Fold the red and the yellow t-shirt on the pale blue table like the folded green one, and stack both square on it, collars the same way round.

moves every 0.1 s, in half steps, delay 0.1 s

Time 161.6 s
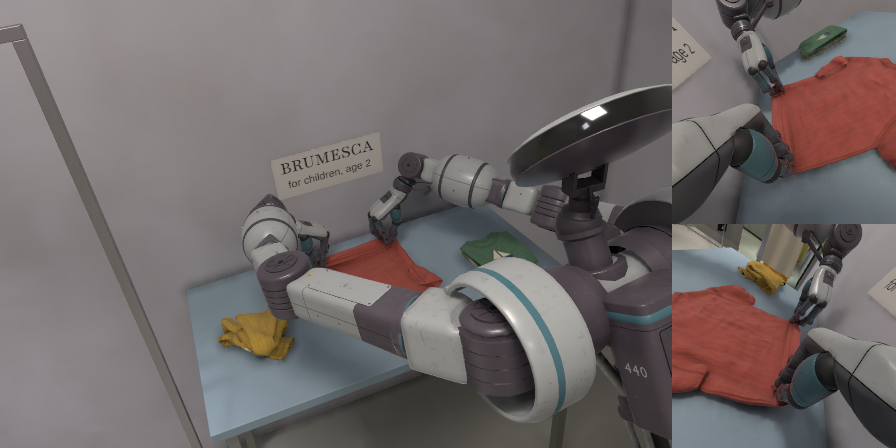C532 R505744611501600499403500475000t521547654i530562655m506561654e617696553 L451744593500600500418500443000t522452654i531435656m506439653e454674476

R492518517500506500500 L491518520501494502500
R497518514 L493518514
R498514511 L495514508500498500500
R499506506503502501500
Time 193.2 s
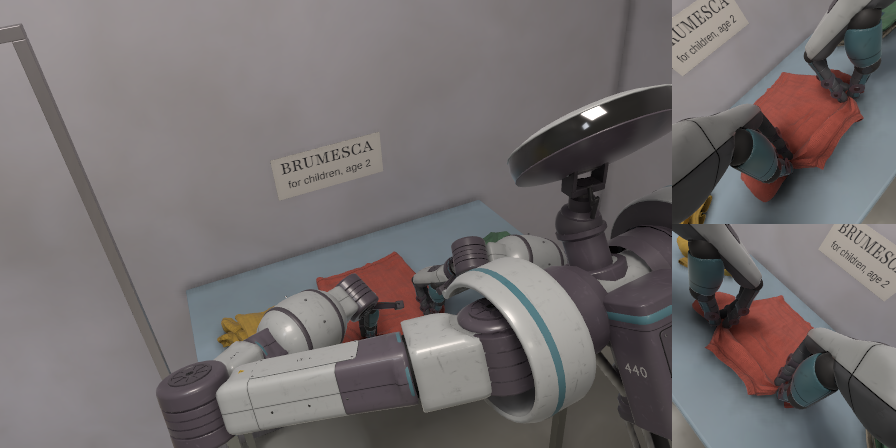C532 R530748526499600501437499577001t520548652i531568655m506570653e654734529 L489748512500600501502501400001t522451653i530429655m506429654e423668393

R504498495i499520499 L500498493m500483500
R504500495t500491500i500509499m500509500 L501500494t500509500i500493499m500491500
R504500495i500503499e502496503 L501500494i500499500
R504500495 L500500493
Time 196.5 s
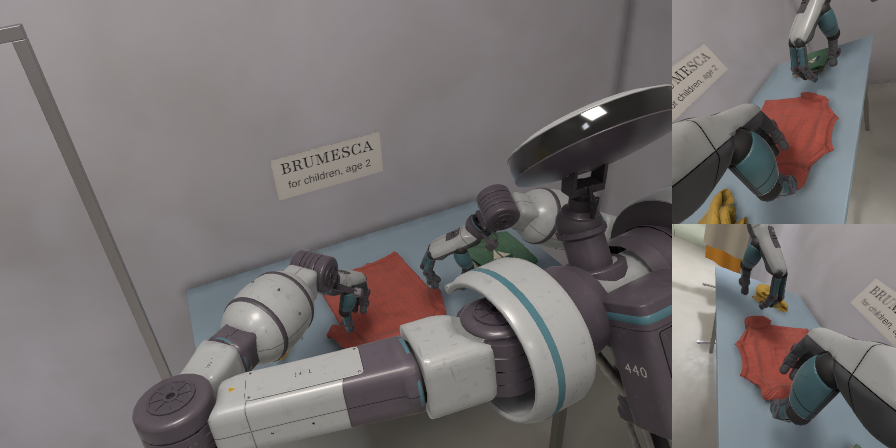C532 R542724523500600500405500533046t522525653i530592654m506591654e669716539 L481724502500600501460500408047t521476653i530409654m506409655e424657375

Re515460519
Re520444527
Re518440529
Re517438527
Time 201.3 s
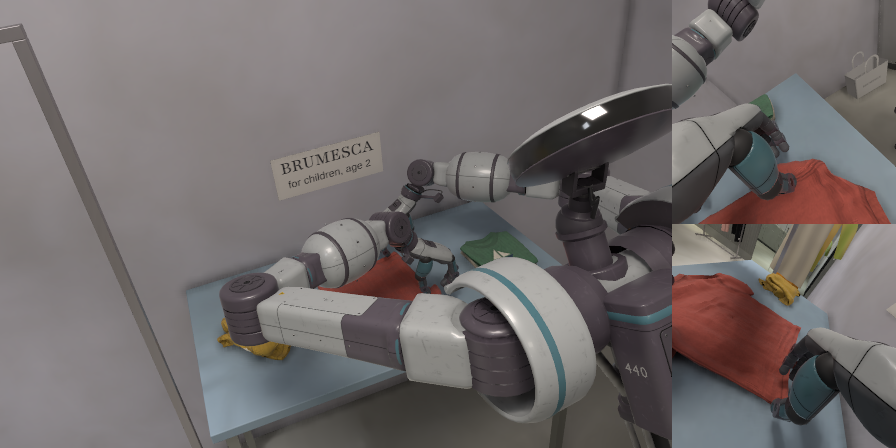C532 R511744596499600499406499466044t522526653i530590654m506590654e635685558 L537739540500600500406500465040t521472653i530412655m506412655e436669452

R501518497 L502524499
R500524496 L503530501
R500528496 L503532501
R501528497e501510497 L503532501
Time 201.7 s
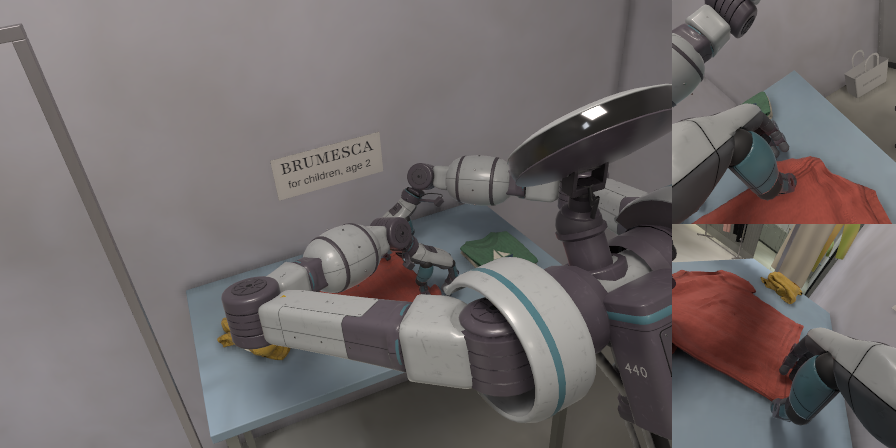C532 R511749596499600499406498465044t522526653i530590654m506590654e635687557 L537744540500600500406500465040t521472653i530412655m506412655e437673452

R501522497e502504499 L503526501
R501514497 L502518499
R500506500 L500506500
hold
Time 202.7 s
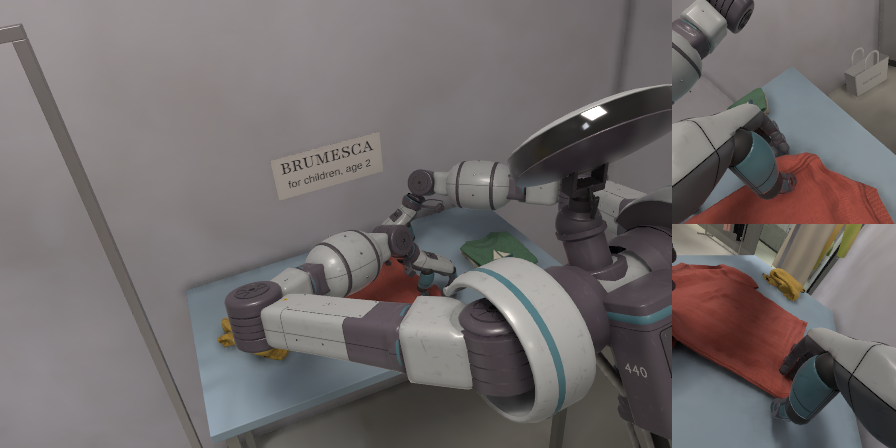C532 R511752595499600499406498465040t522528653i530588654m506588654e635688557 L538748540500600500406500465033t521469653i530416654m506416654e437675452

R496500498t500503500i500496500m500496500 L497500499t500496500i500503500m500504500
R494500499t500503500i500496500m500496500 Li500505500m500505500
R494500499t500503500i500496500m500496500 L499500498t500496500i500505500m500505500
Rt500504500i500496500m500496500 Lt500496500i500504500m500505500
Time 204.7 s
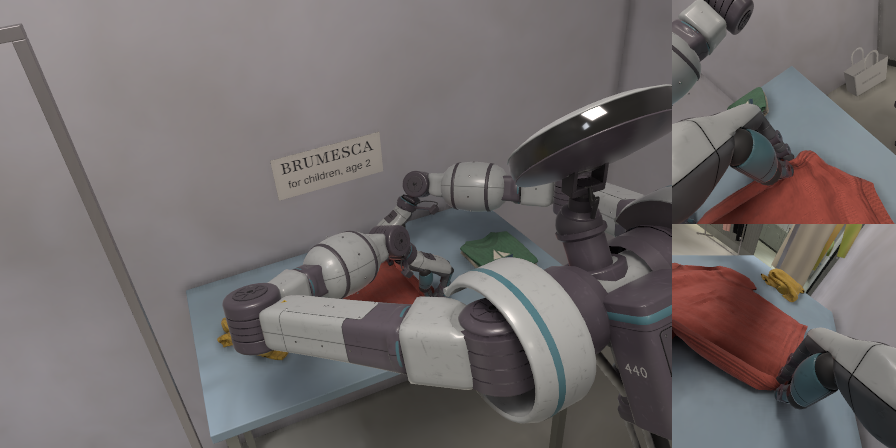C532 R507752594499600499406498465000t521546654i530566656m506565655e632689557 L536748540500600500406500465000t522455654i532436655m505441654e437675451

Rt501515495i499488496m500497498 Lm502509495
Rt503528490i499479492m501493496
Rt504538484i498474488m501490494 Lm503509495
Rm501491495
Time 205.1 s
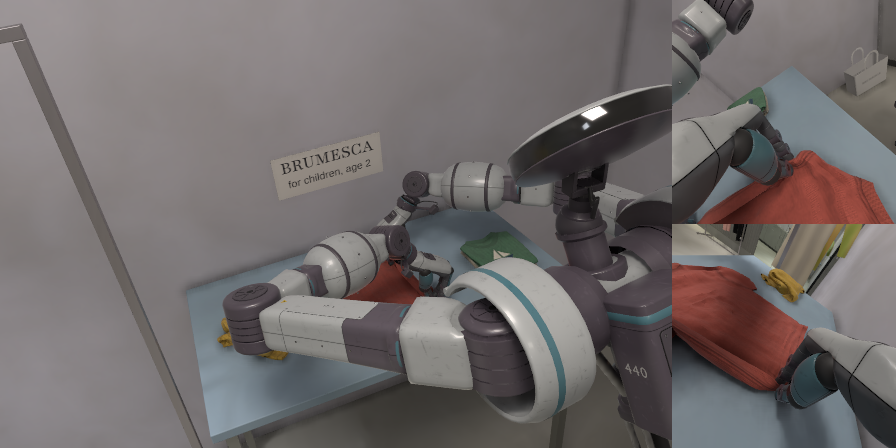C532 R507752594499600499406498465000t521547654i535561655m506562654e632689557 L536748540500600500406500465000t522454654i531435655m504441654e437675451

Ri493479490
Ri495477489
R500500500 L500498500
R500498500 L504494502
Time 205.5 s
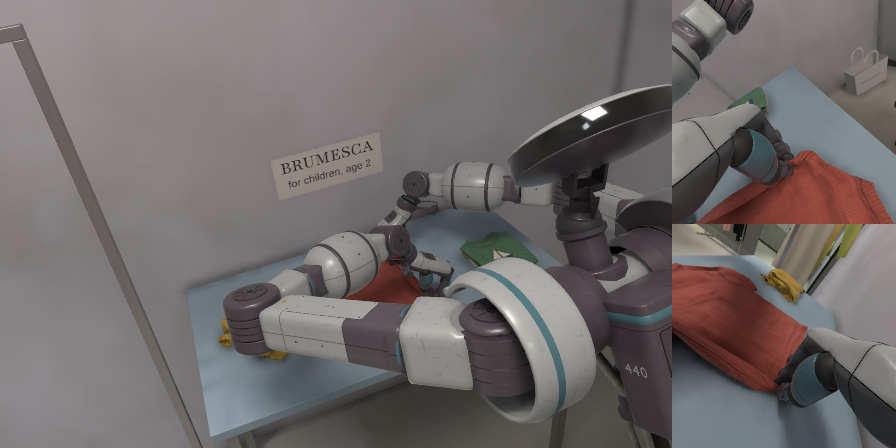C532 R508752594499600499406498465000t519549654i531563655m505563654e632689557 L536748540500600500406500465000t522454654i531435655m506440654e437675451

R500494500 L507484503
R498488501 L509474503e501482509
R498484501 L509464503e502478511
R500484500 L506458501e499476506
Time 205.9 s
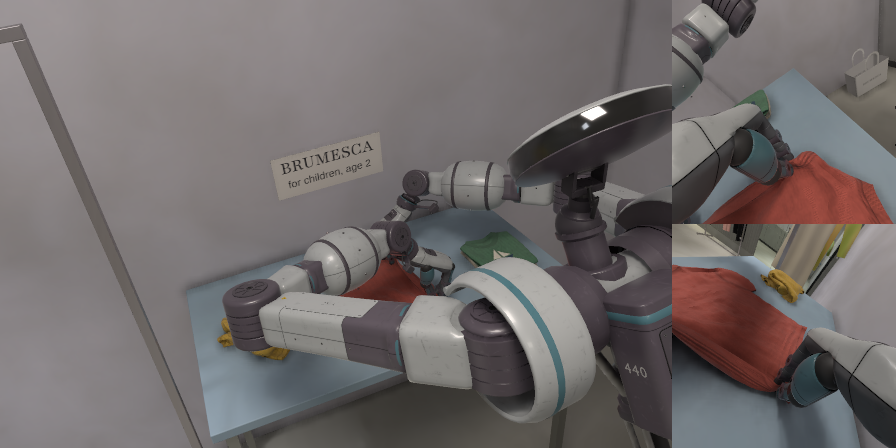C532 R507750594499600499406498465000t519549654i532563655m505563654e632688557 L537743540500600500406500465000t522454654i531435655m506440654e437672452

R500488500 L503456501
R497490499 L500458500
R496492498 L500466500
L500476500
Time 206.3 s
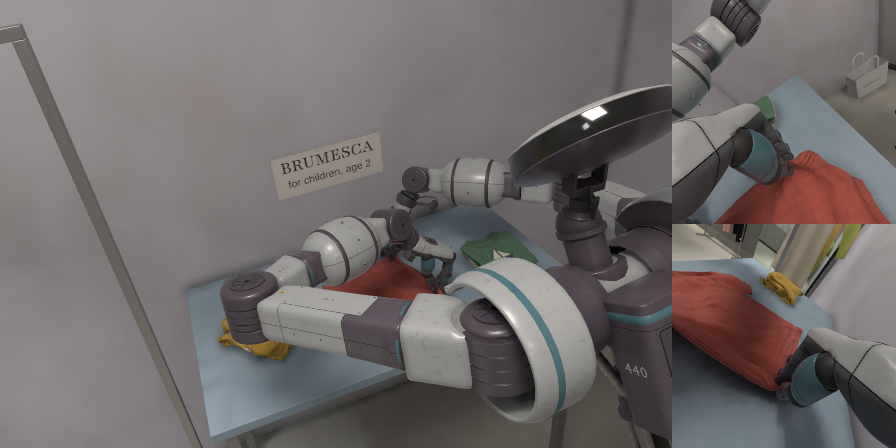C532 R507748594499600499406498465000t519549654i532563655m505563654e632687558 L538735540500600500406500465000t522454654i531435655m506440654e436668452

R500498500 L500486500
hold
L500498500
hold
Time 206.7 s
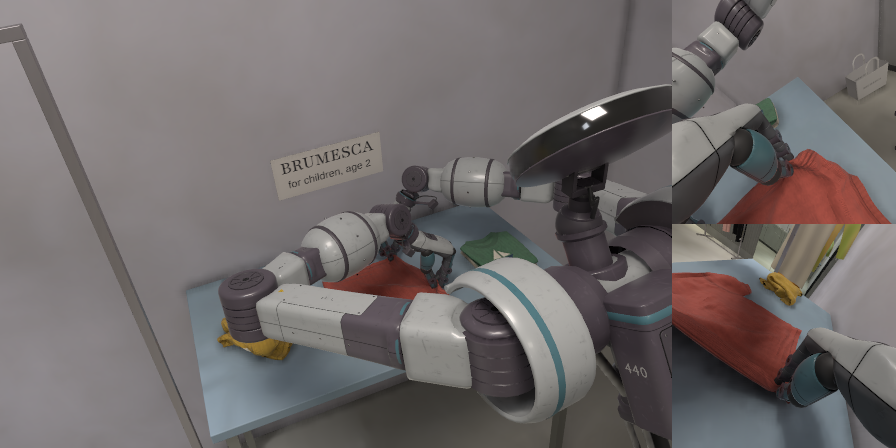C532 R507747593499600499406498465000t519549654i532563655m505563654e632687558 L538733540500600500406500465000t522454654i531435655m506440654e436667452

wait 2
L500500500501500497500
L500500500503500493500
L497500499504500488500
L499500498505500482500
L499502498508500478500
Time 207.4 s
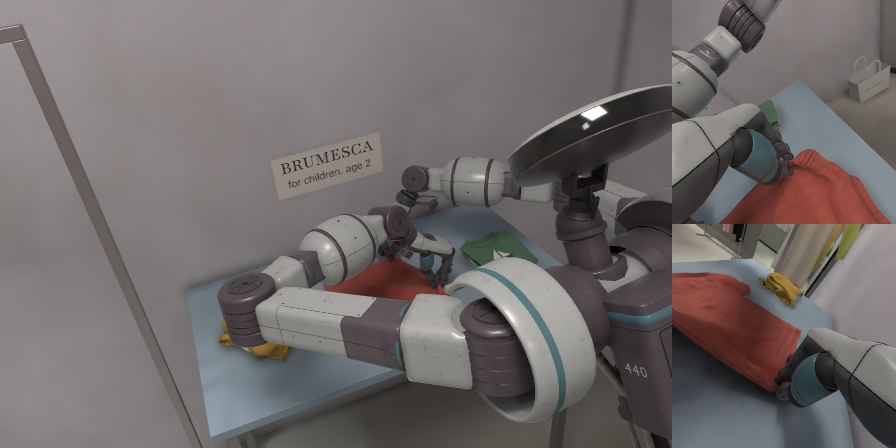C532 R507747594499600499406498465000t519549654i532563655m505563654e632687558 L538733540505600502407506465000t522454654i531435655m506440654e435671448

L500502500510500475500e488534460
L500502500510500475500
L503502501510500475500
R501502502 L504504500510500475500
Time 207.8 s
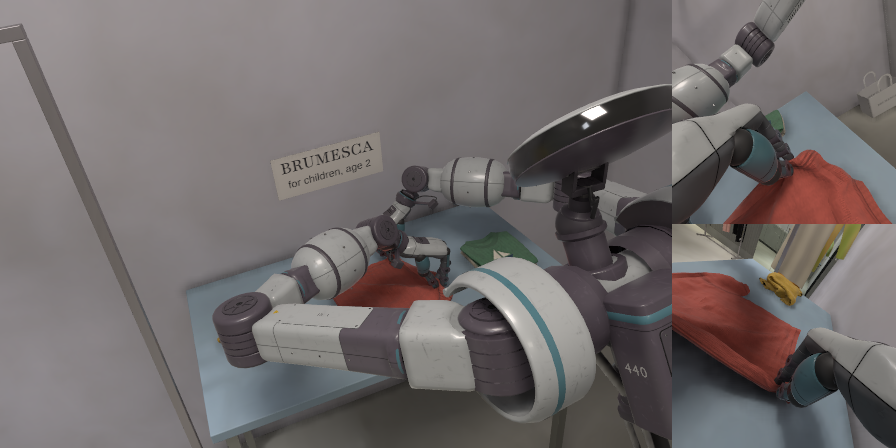C532 R507747593499600499406498465000t519549654i532563655m505563654e632687558 L539733541522597508409524466000t522454654i531435656m506440654e433679441

L503504501510500475500
L504504502510500475500
R502500499 L506504501509498473500
L506504501509498473500
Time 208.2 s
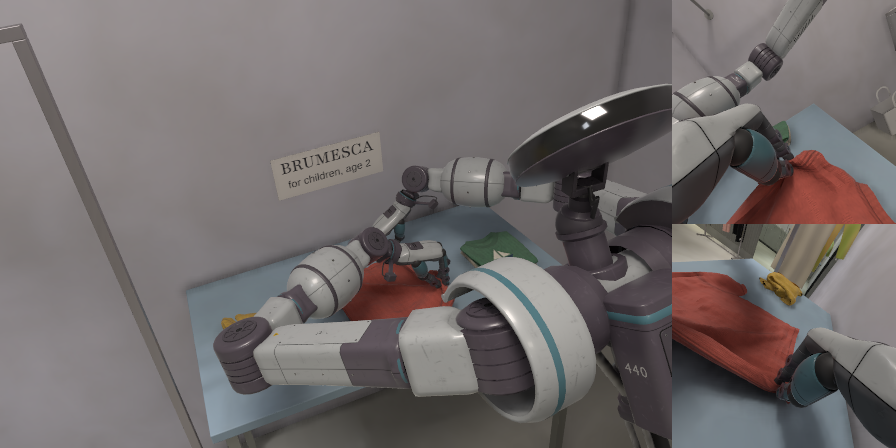C532 R507747594499600499406498465000t519549654i532563655m505563654e632687558 L540733541539591514415542469000t522454654i531435656m506440654e434690434

R503500501 L506506501510500475500
R501500502 L508510502509500480500
R501502502 L512516504505500485500e512538490
R504504502 L515524505503500491500e513530499
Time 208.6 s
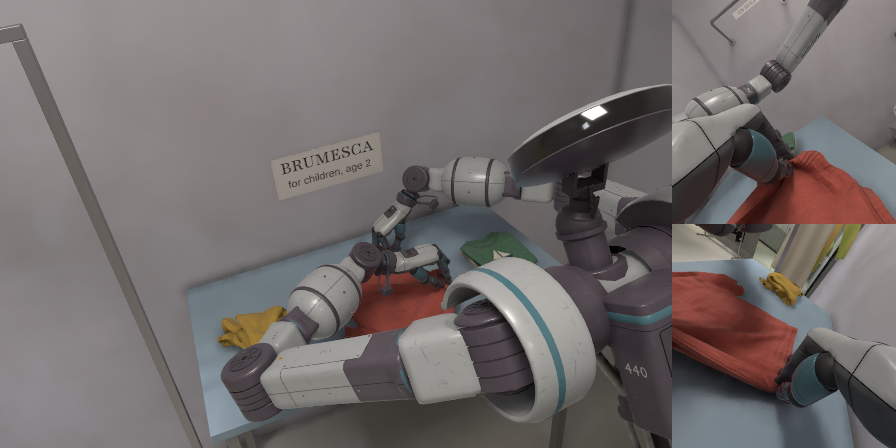C532 R508747594499600499406498465000t519549654i532563655m505563654e632687558 L542734542553583520423556471000t522454654i531435656m506440654e437700430

R507506503 L518534505503500493500e514532500
L514534503e513524501
R503504501 L509530503498500501500
R503502501 L504522502496500512500
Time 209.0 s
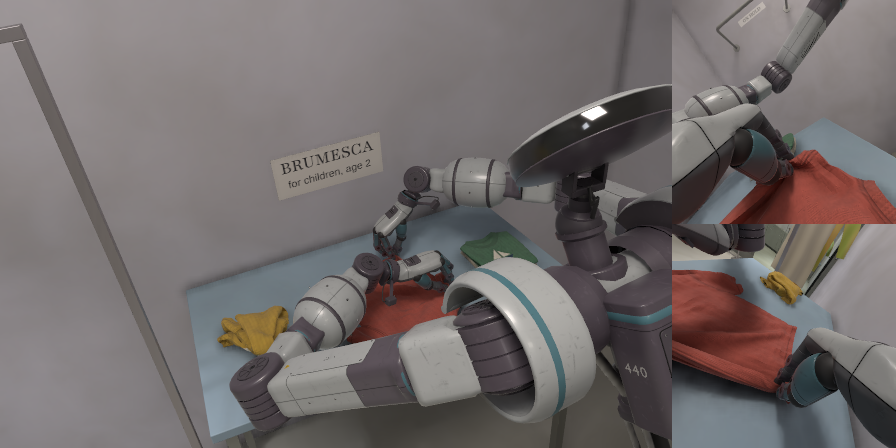C532 R509748594499600499406498465000t519549654i532563655m505563654e633687558 L545740543556580521425560472000t522454654i531435656m506440654e439705430

R503504501 L504520500492500522500
R503502501 L503514501490500525500
R503502501 L501514502490500525500
R503504501 L500512500490500525500
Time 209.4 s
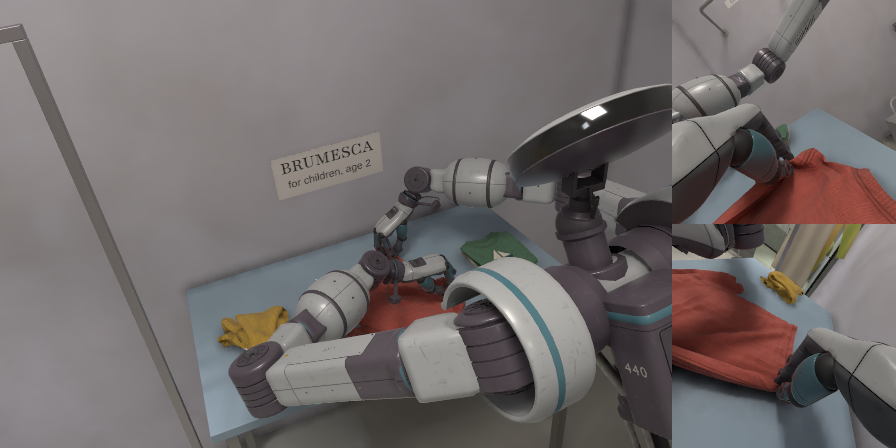C532 R509749594499600499406498465000t519549654i532563655m505563654e634687557 L545745543544588516417547469000t522454654i531435656m506440654e437696437

L497510499490500525500e492442539
L496508498492500524500e494444535
R501500502 L494506499492500522500e498454530
R501500502 L494502499494500516500
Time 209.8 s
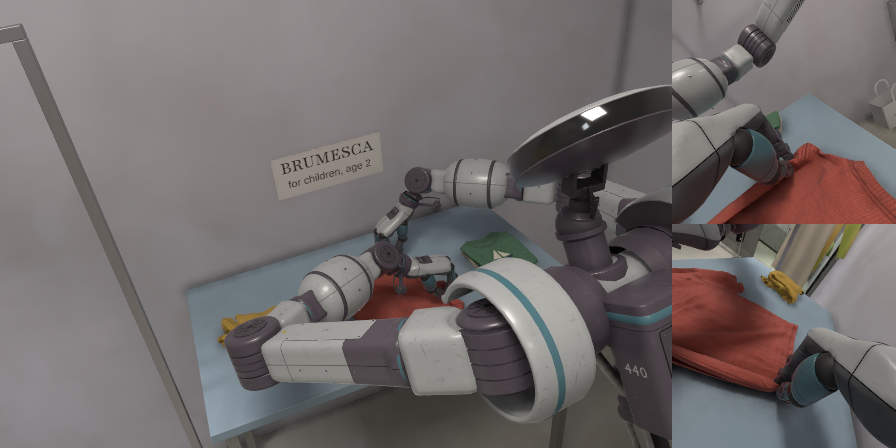C532 R509749594499600499406498465000t519549654i532563655m505563654e634687557 L544747543529595511411530466000t522454654i531435656m506440654e436686444

L496502498495500510500
L497502499499500506500
hold
hold
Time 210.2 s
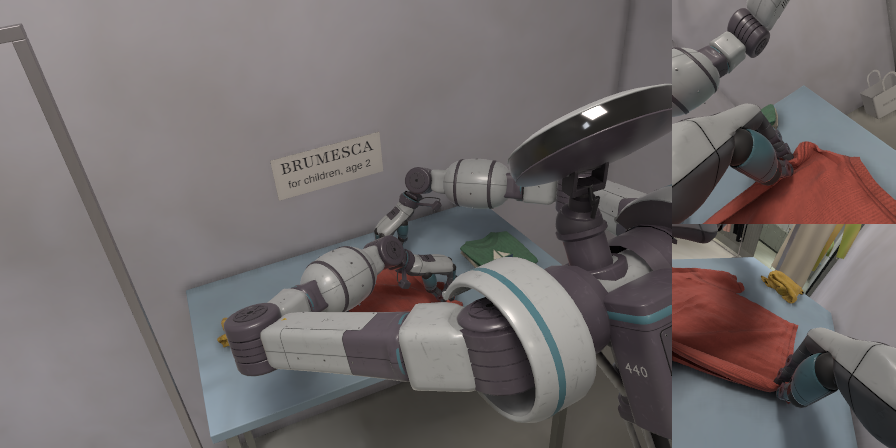C532 R509749594499600499406498465000t519549654i532563655m505563654e634688557 L543748543522597508409524466000t522454654i531435656m506440654e436683445

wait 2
L502498499t503469487i498521491m500507496
Lt501488494i499503497m499492499
L503496501t500512499i500484500m500479501
Lt501521500i503481499m501475501
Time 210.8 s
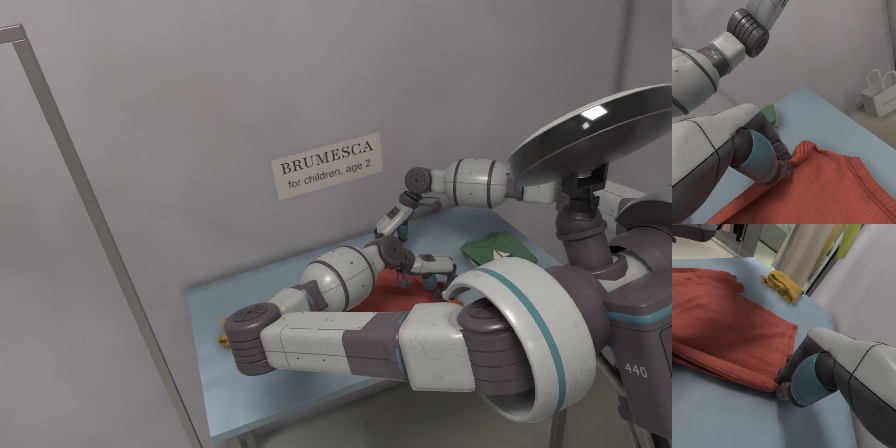C532 R509749594499600499406498465000t519549654i532563655m505563654e634688557 L543748542522597509409524466000t520454653i528434655m505436654e436683446

L503496501t501524500i501475499m501480499
Lt500514500i501485499m500487499
L503496501t500504500i500493500
Lm500497501
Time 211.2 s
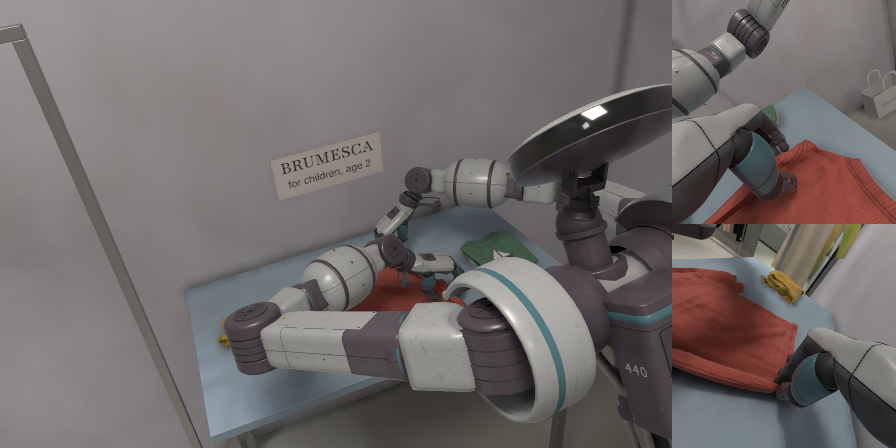C532 R509749595499600499406498465000t519549654i532563655m505563654e634688557 L544747542522597509409524466044t521475653i530410654m506411654e437683446

L501496502m500499501
L501498502t500499500
L503496501
L503498501
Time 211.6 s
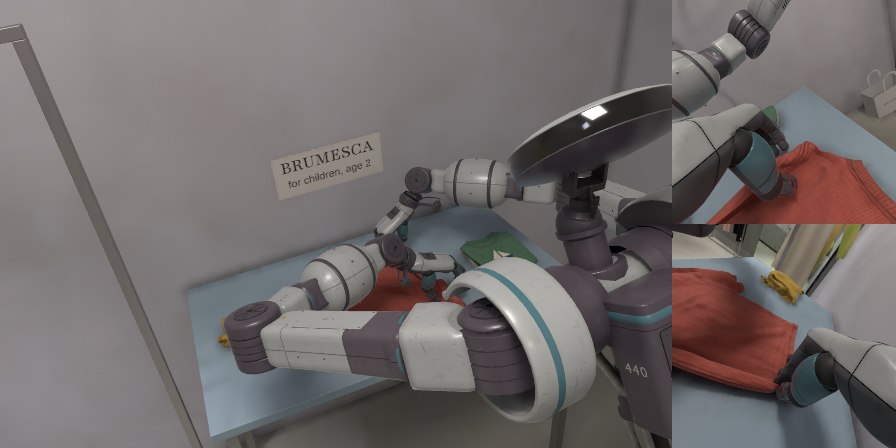C532 R509749594499600499406498465000t519549654i532563655m505563654e634688557 L544746543522597509409524466045t521475653i530410654m506409655e437683446

L503496501
hold
hold
hold
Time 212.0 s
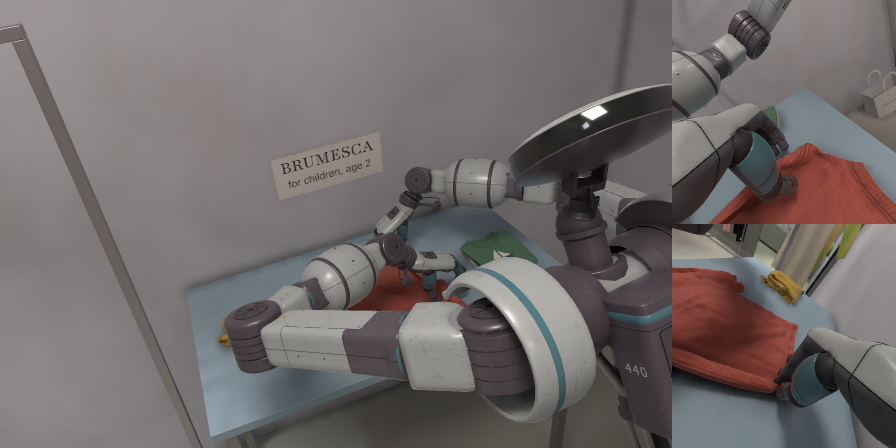C532 R509749594499600499406498465000t519549654i532563655m505563654e634688557 L544746543522597509409524466045t522474653i530410654m506409655e437683446

L505490504497500509500
L510480505494500516500e507452541
R500500500 L517470508492500522500
L516476506491500523500
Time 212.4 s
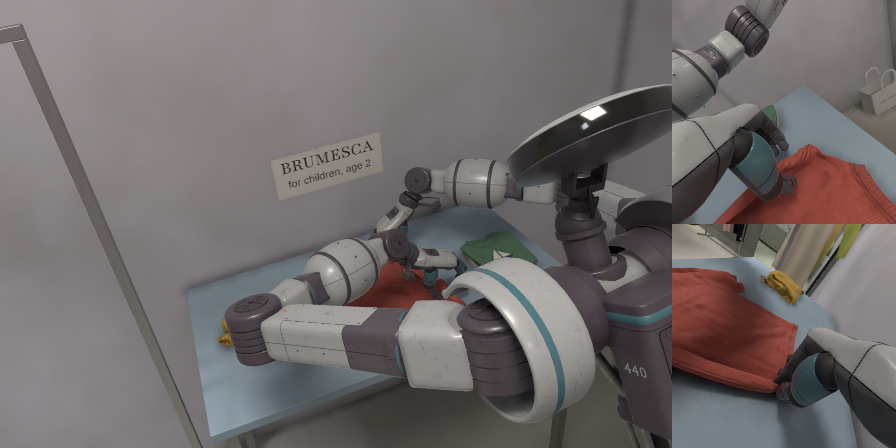C532 R509749594499600499406499465000t519549654i532563655m505563654e634688557 L545743543515599506408516465045t521474653i530410654m506409655e438675453

L516474506491500523500
L513476506491500520500
L508484505496500512500
L503494501499500506500
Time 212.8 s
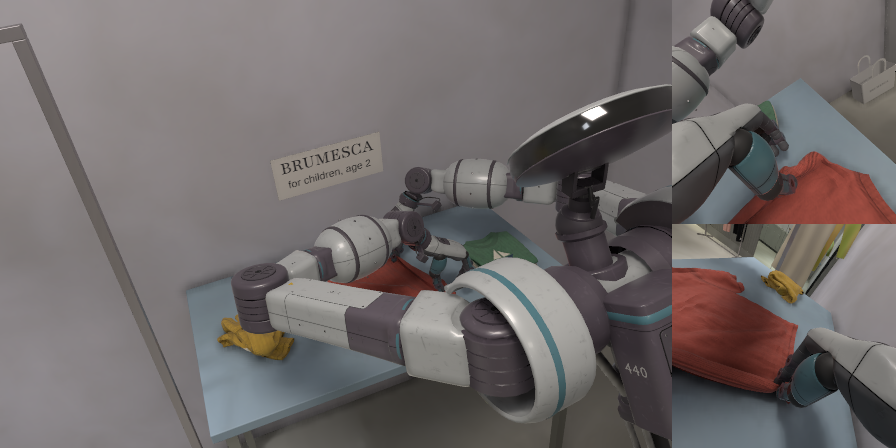C532 R509749594499600499406498465000t519549654i532563655m505563654e634688557 L548738544501600500406501465045t521474653i530410654m506409655e442667461

L499500498
hold
L498498501
L495492496
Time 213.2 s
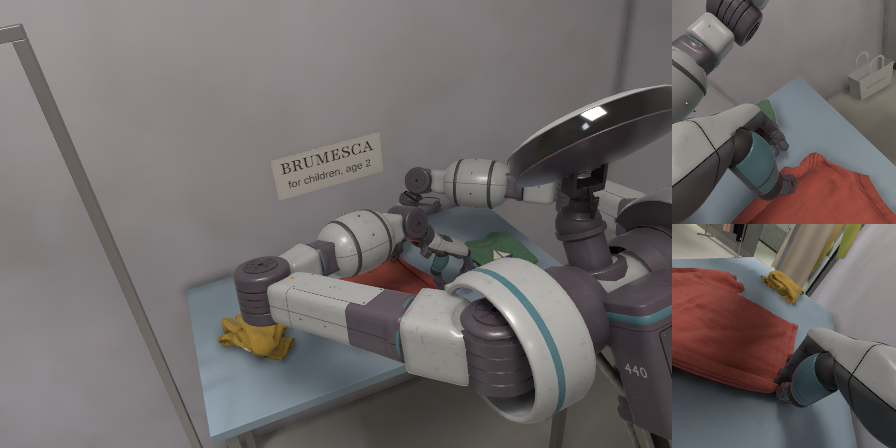C532 R509749594499600499406498465000t519549654i532563655m505563654e634688557 L548738544499600500406499465045t521474653i530410654m506409655e442667462

L490484488500498500500
L479474478500494500500
L472464471500492500500e475476461
L461460466500490500500e466470448
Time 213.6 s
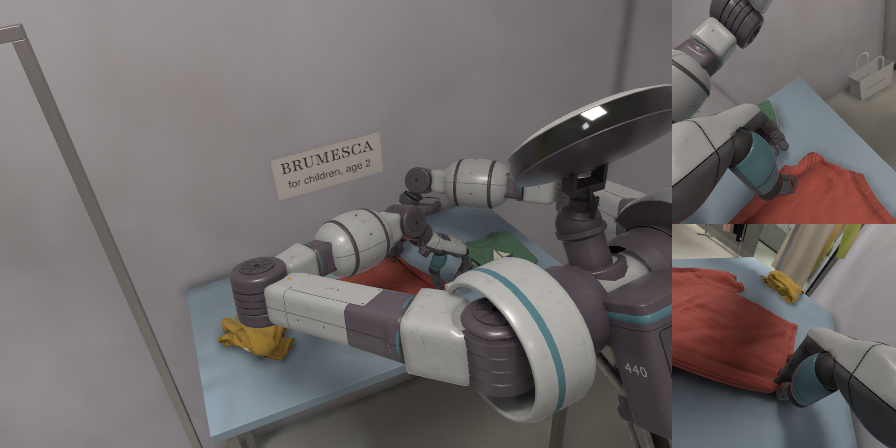C532 R509749595499600499406498465000t519549654i532563655m505563654e634688557 L545734541499600500407499462045t521474653i530410654m506409655e438664456

L456460462499488498500e466470441
L450468459499488498500e467478434
L446470461500488500500e466478429
L442478461498488501500
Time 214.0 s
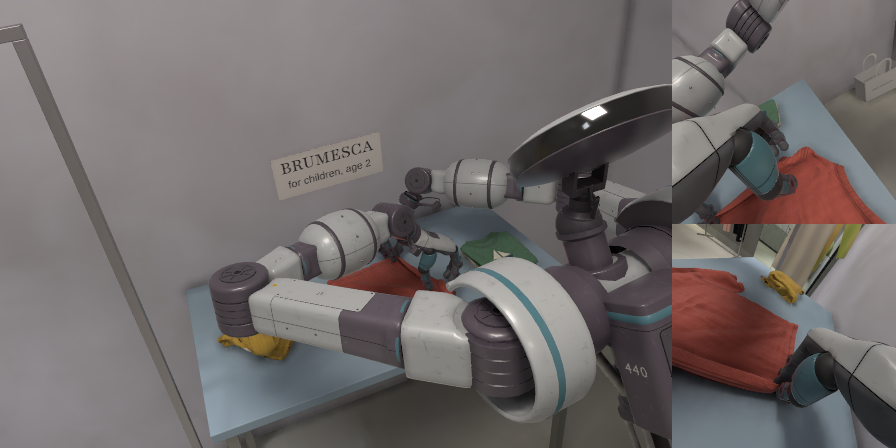C532 R509749595498600499406498465000t519549654i532563655m505563654e634688557 L536727533500600500411500455045t521474653i530410654m506409655e431658443

L440480463498486501500
L437484462500486500500
L437488462500488500500
L439490465498488501500e479488428
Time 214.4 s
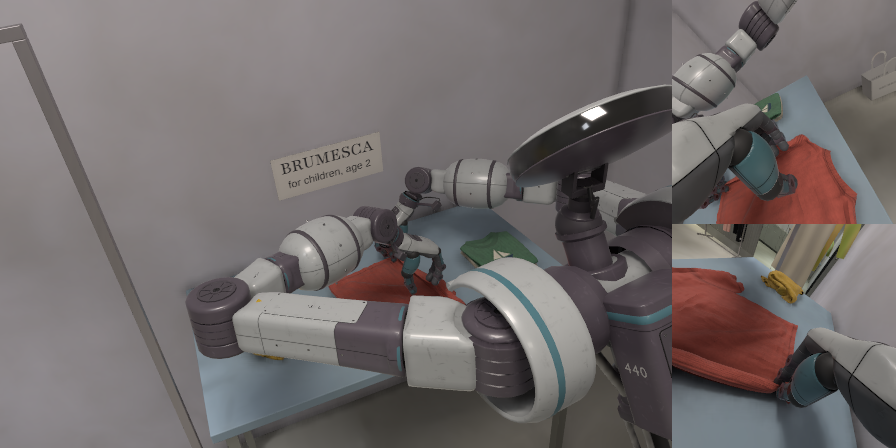C532 R509749595499600499406498465000t519549654i532563655m505563654e634688557 L523723525500600501416500446045t521474653i530410654m506409655e426657427

Re501494502 L447494470498490501500e486488438
L457496478498492501500e491490453
L471498485499494498500
L486500493
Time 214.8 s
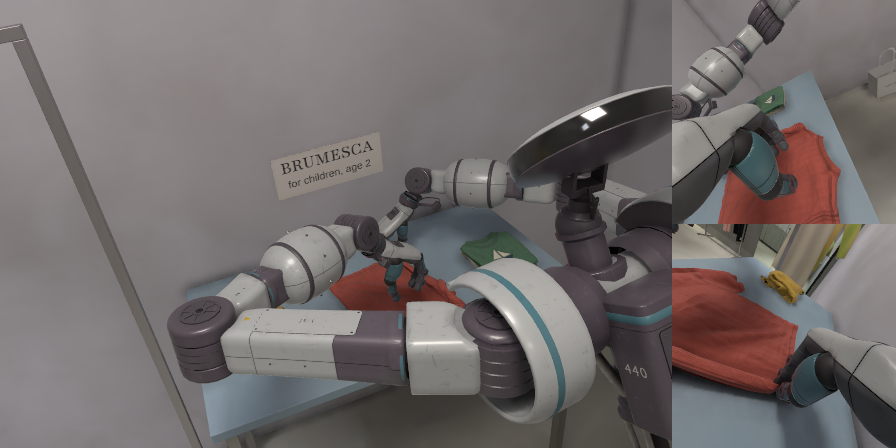C532 R509749594499600499406498465000t519549654i532563655m505563654e634687558 L513722520499600500419500441045t521474653i530410654m506409655e423655416

hold
hold
hold
R504502502
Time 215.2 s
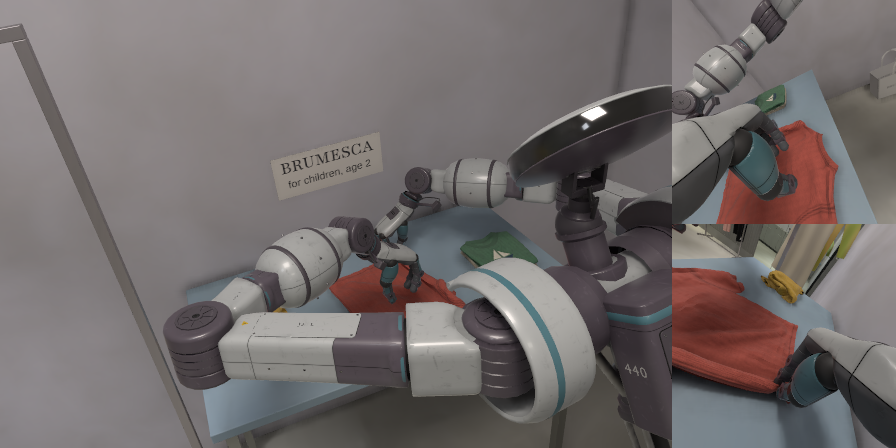C532 R509749594499600499406498465000t519549654i532563655m505563654e634687558 L512722519500600500420500440045t521474653i530410654m506409655e423656415

R508504502
R511506502
R509504503
R507502503
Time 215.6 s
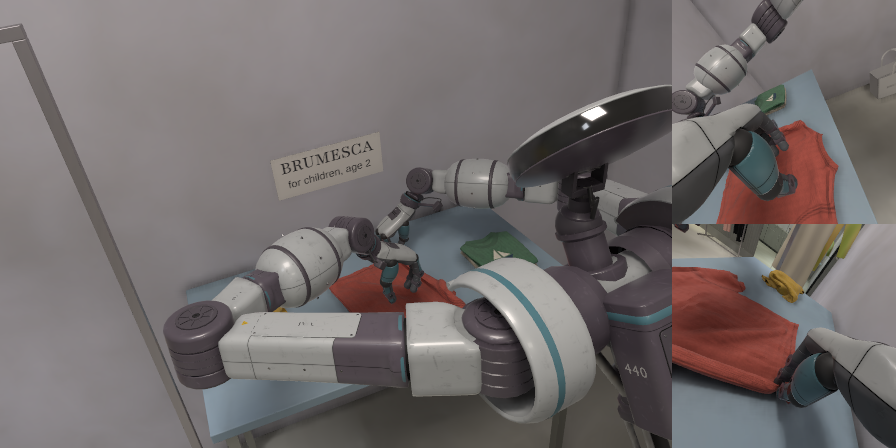C532 R511750595499600499406498465000t519549654i532563655m505563654e635688558 L512722519500600500420500440045t521474653i530410654m506409655e423656415

hold
hold
hold
R504500502t505530487i497480491m501493496
R505500504t503509495i498499498m501507499
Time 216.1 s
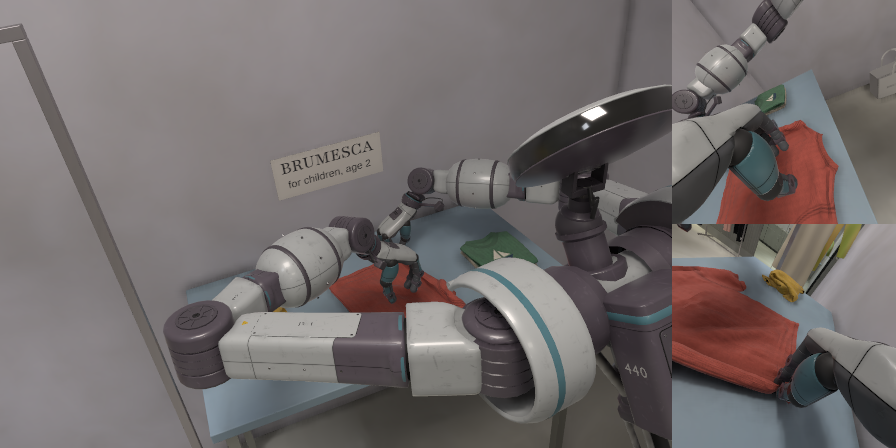C532 R512750595499600499406498465000t519549654i531563655m505563654e635688557 L512722519500600500420500440045t521474653i530410654m506409655e423656415

R507500503t502485499i499520500m501517500
R506500501t503476500i500524500m501521501
R507500503t504473501i500524499m500518500
R507500503t501485500i500514499m500513500
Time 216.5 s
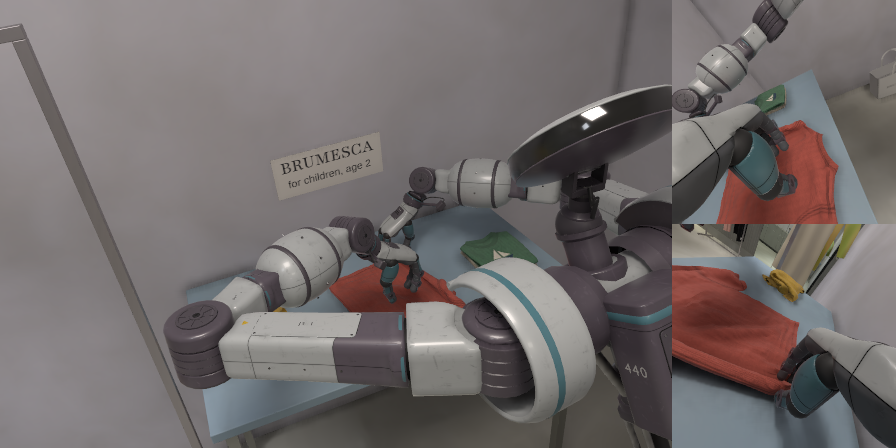C532 R513750596499600499406498465035t521530653i530585655m506584654e636688557 L512722519500600500420500440045t521474653i530410654m506409655e423656415

R507500503t500496500i500505500
R506502501
R507500503
R508500502
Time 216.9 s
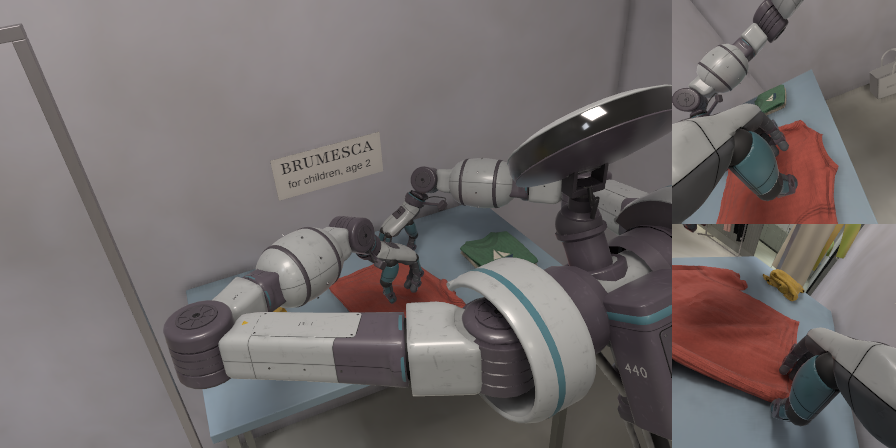C532 R514751596499600499406498465045t521525653i530590655m506591654e637688557 L512722519500600500420500440045t521474653i530410654m506409655e423656415

R508500502
R507502503
R507500503
R507500503
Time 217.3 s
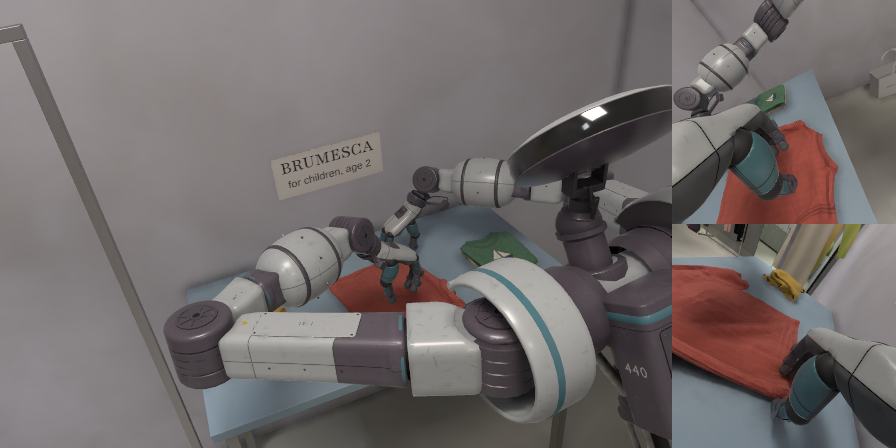C532 R516750597499600499406498465045t521525653i530590655m506591654e639688557 L512722519500600500420500440045t521474653i530410654m506409655e423656415

hold
hold
hold
R500492500500502500500t500502500i500497499m500499500 L489502498500502500500t500502500i500498500m500498500
R502484499500506500500t500505500i500494499m500496500 L478504495
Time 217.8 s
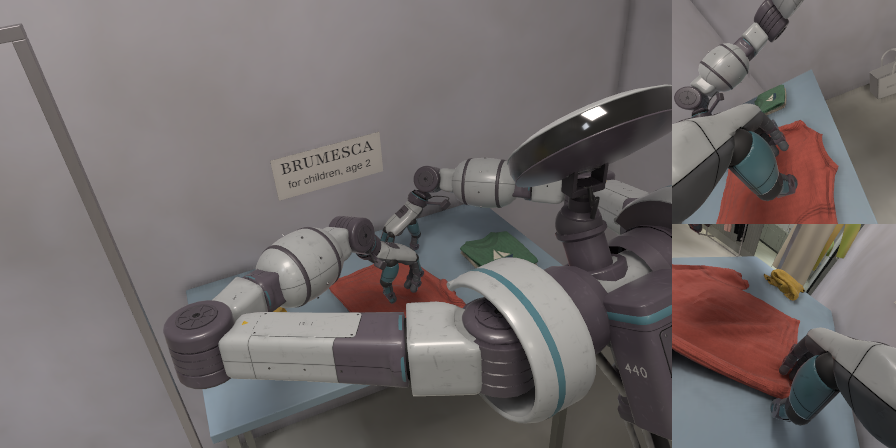C532 R516751597499600499406498465045t521525653i530590655m506591654e639688557 L512722519500600500420500440045t521474653i530410654m506409655e423656415

R503472498502510499500i500495500 L461506492500504500500
R504464495501512497500t500504500m500496500e520474506 L450508489500506500500
R506460494499514498500m499500500e523470506 L442510488500508500500
R507462493500516500500t501512497i500493498m500497499 L443510489500508500500
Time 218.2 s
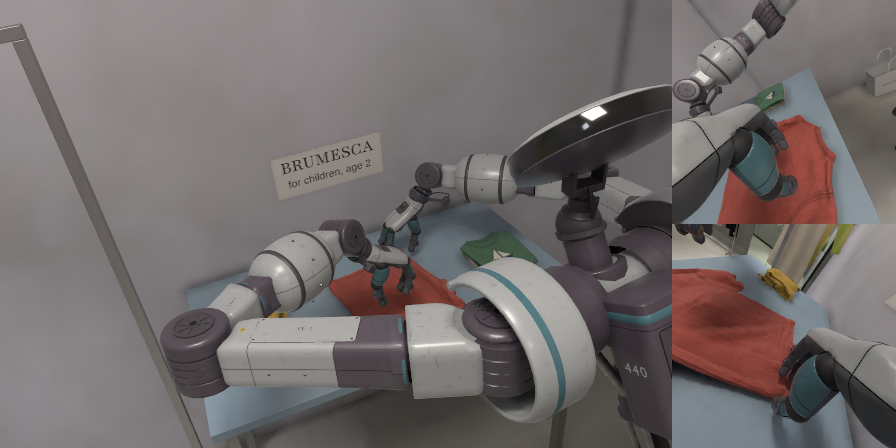C532 R517745596500600500404500472035t522530653i530585655m506586654e643683559 L504723518500600500418500443048t521476653i530408654m506408655e422657409

R511470491500522500500t500501500i500499500m500498500 L452510493498506501500
R511478488500526500500t500506499i500495499 L467508493498504501500
R515482486500530500500t499494502i500504501m500501501 L475506495
R515482483500530500500m500500501 L475506495501502502500
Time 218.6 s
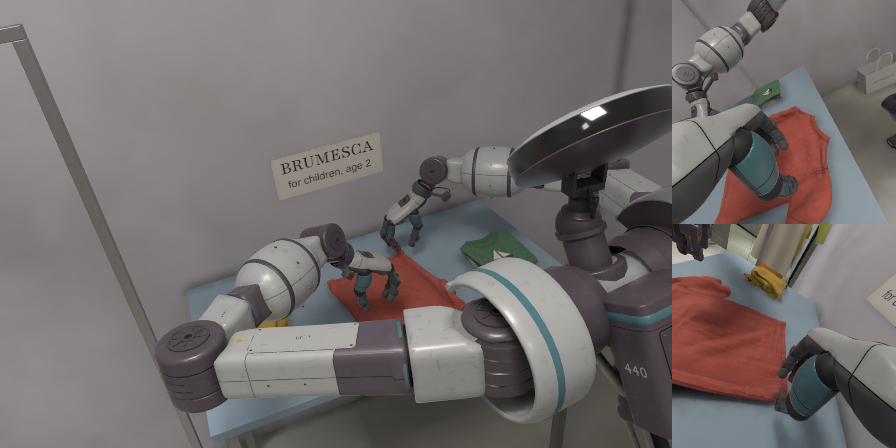C532 R519739594500600500401500488027t522536652i530581654m506585654e651680559 L495725516500600500415500447048t521476653i530408654m506408655e422658404

R517484479500530500500 L478506495
R521486477500530500500 L478506495500502500500
R521488474500530500500e543482496 L481504496
R523488473500532500500e543480496 L481504496498502501500
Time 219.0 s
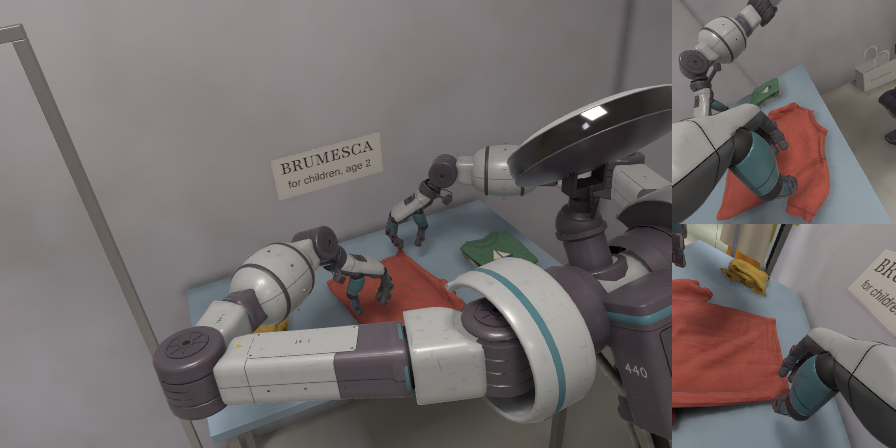C532 R523736590500600500400500510033t521531654i530585654m506585655e660677558 L490726515500600500415500448048t521476653i530408654m506408655e422659402

R523490469498532501500e539484494 L483504496e498494497
R524488468500532500500 L485504495500502500500
R526490467500530500500 L486502497500502500500
R525492465500530500500 L486504497500502500500
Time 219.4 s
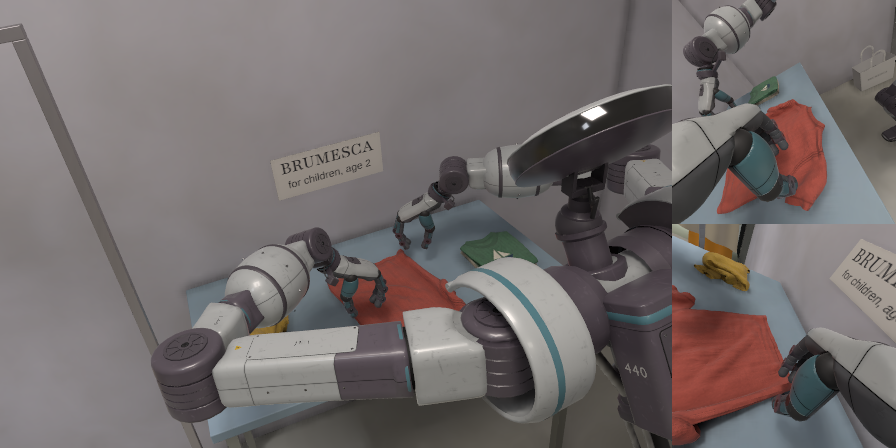C532 R528733584500600500405500532033t521531654i530585654m506585655e667674557 L487727514500600500414500449048t521476653i530408654m506408655e422658400

R525494465500530500500 L487504499500502500500
R523494466500530500500 L489506498500504500500
R525494465500532500500 L489506498
R523494466500532500500 L490504499
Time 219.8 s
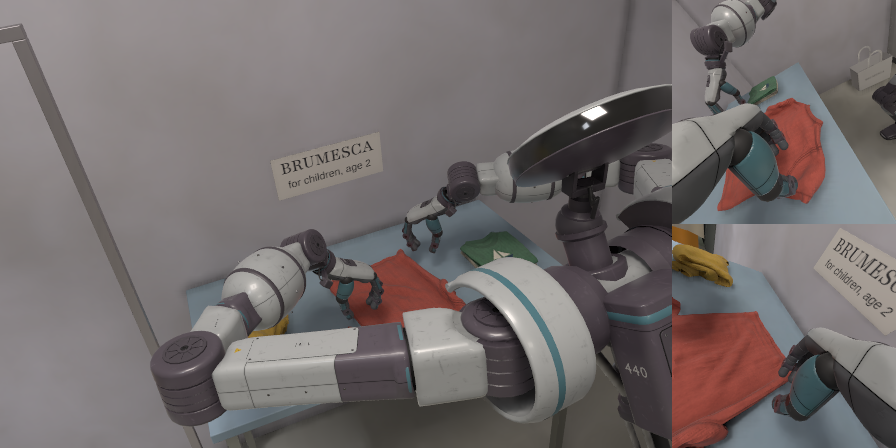C532 R533732577500600500414500552033t521531654i530585654m506585655e673675555 L485728514500600500413500451048t521476653i530408654m506408655e422659399

R520496465499530498500e508500497 L492504498500502500500
R518498465499530498500e502500499 L492506498
R517498468500530500500e502504499 L493508500
R517502468500532500500e497510499 L493508500500502500500
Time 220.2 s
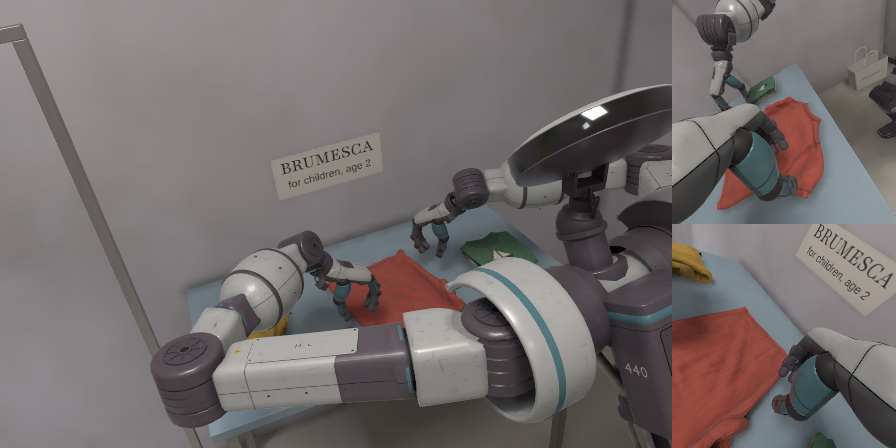C532 R538731570500600500428500569033t521531654i530585654m506585655e674676554 L483728513500600500412500452048t521476653i530408654m506408655e422659399

R515502469499532498500 L493508500
R514502470501530497500 L493506500500502500500
R514508470502530499500 L494510499
R513510468502530499500 L496510500500502500500
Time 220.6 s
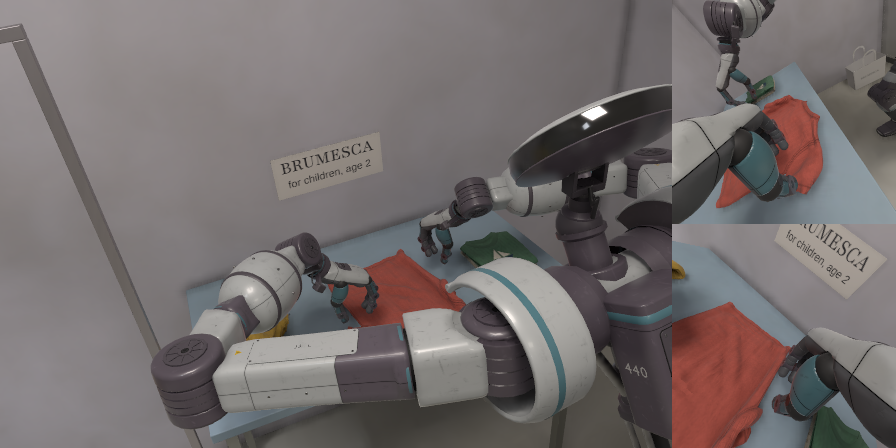C532 R541732564500600500445500583033t521531654i530585654m506585655e672679554 L481730513500600500412500453048t521476653i530408654m506408655e422660399

R514514470499530498500 L496510500
R512514471501530497500e474514505 L496510500
R512518471502532499500e472516504 L494512499500502500500
R511518469502532499500 L496514500
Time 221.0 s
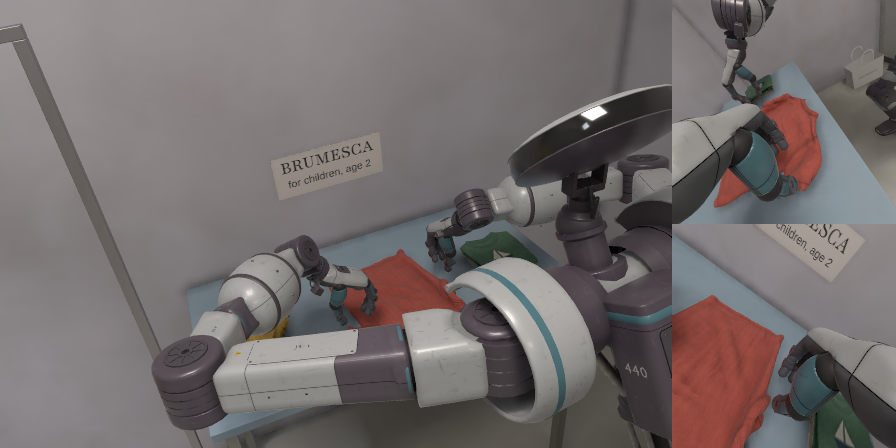C532 R544734558500600501464499593033t521531654i530585654m506585655e668683555 L480732513500600500411500454048t521476653i530408654m506408655e422660399

R514522470499530498500 L496514500501502497500
R514522470501530497500 L497514502
R511522474502528499500 L497512499
R509522477502524499500 L498510501
